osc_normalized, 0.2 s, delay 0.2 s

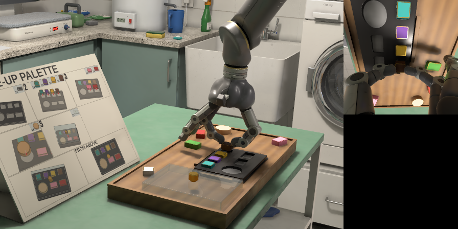R 565 -244 62, 4 -1 -100, 99 -17 4, 18, tips 0 -23 159, 30 110 168, 0 18 160, -30 111 168. Camera 312 1123 548, 27 -92 -29, -95 -29 4

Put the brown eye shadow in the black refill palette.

[0.000, 0.001, -0.025, 0.000, 0.000, 0.000, 0.96, 0.000, 0.000, 0.000, 0.000, 0.000, 0.000, 0.000, 0.000, 0.000, 0.000, 0.000, 0.000]
